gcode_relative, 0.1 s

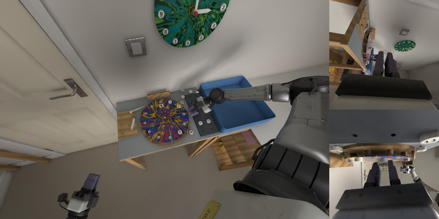R 355 -409 56, 34 70 -63, -93 35 -12, 22. L 418 163 117, 57 -82 2, -1 2 100, 8. Base. Head -43 59. Camera 209 -47 692, 37 -35 -86, -69 -73 0

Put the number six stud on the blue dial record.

T1 G91 G1 X-1.8 Y6.6 Z2.8 A-1.2 B0.4 C7.2 S0.0
T2 G91 G1 X0.0 Y0.0 Z0.0 A0.0 B0.0 C0.0 S9.0
